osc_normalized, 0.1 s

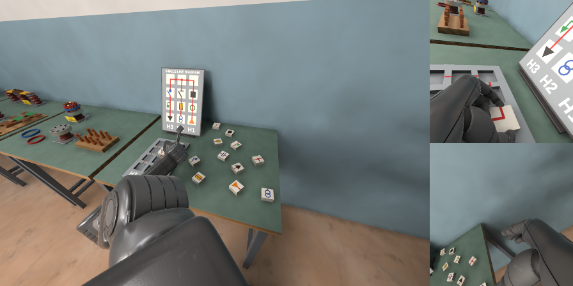R 459 -62 373, -22 87 -45, 97 14 -20, 96, tips 15 -12 123, 21 106 124, 4 106 125, -13 107 122, -28 104 102. L 196 695 32, 59 50 -64, 65 -76 0, 24, tips 15 -19 124, 15 -72 125, 7 -45 63, -10 -43 56, -22 -42 51. Base. Head 57 39. Camera 55 73 546, 40 65 -64, 84 -54 -3

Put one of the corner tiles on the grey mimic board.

[0.000, 0.000, 0.000, 0.000, 0.000, 0.000, -1.00, 0.000, 0.000, 0.000, 0.000, 0.000, 0.000, 0.000, 0.000, 0.000, 0.000, 0.000, 0.000, 0.000, 0.000, 0.000, 0.003, -0.001, 0.002, 0.000, 0.000, 0.000, 0.80, -0.002, 0.047, 0.009, -0.005, -0.045, 0.012, 0.000, 0.000, 0.000, 0.000, 0.000, 0.000, 0.000, 0.000, 0.000, 0.000, 0.000, 0.000, 0.000, 0.000]
